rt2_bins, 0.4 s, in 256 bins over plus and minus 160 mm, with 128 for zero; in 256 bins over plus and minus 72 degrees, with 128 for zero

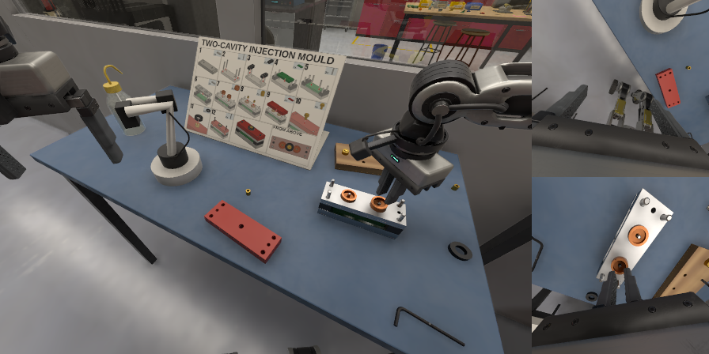R 372 -264 935, 4 -12 -99, 97 25 0, 14. L 349 250 1071, 0 0 -100, 20 -98 0, 110. Base. Camera 121 -5 1253, 70 -5 -71, -6 -100 0

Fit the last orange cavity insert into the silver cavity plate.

0 127 127 128 138 131 128 222 128 128 128 128 128 128 0 128 128 128
